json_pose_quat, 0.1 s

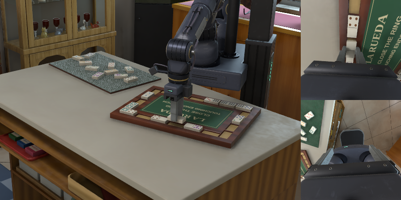R 308 3 316, 0 0 -100, 0 -100 0, 110. L -18 757 52, 0 0 -100, -14 -99 0, 27. Base. Camera -447 2178 713, 32 -87 -38, -93 -35 3
{"right": {"position": [0.308, 0.003, 0.316], "rotation": [0.001, 1.000, 0.000, -0.001], "gripper": 0.110}, "left": {"position": [-0.018, 0.757, 0.052], "rotation": [0.001, 0.998, -0.068, 0.001], "gripper": 0.027}, "base": [0.000, 0.000, 0.000]}

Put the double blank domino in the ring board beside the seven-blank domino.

{"left": {"position": [-0.018, 0.757, 0.049], "gripper": 0.015}}
